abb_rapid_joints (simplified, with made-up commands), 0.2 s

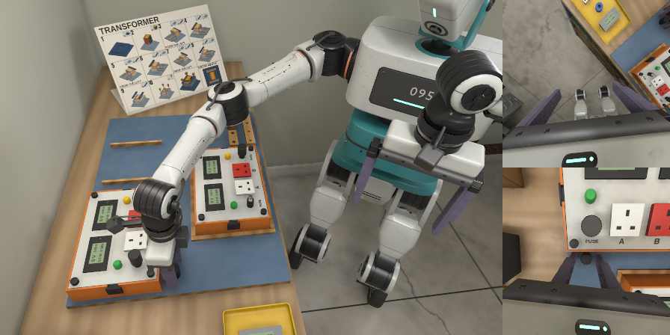R joints 80 31 -77 40 -102 89 72, 621 -362 36, 0 0 -100, -90 -44 0, 48. L joints 120 13 -92 80 -62 99 -111, 440 22 293, 0 0 -100, 0 -100 0, 128. Torso joints 321. Base. Camera 890 -56 771, -63 -29 -72, -45 89 4
T_ROB_R: MoveAbsJ [80.5,31.3,-76.8,40.4,-101.6,89.2,72.0], v10, fine, tool0;
T_ROB_R: g_MoveTo 47.8;
T_ROB_L: MoveAbsJ [119.7,12.9,-92.3,80.2,-62.1,98.9,-111.0], v10, fine, tool0;
T_ROB_L: g_MoveTo 128.0;
Set_torso [320.6];
Set_base [0.0,0.0,0.0];

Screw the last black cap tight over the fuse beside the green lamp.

T_ROB_R: MoveAbsJ [80.4,31.3,-76.8,40.4,-101.6,89.1,72.0], v10, fine, tool0;
T_ROB_R: g_MoveTo 12.8;
